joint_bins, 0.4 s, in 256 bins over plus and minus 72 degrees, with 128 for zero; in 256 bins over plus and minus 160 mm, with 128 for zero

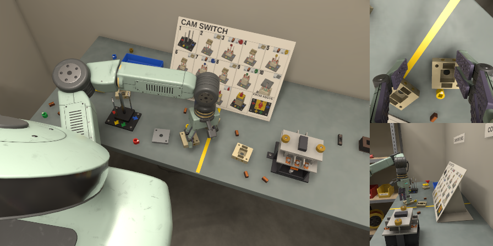R joints -31 107 84 119 72 87 66, 582 -213 51, 0 0 -100, -43 90 0, 72. Torso joints 580. Base. Camera 24 -224 885, 59 7 -80, 16 -99 2

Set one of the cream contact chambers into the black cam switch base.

119 126 128 130 130 129 136 152 128 128 128 128
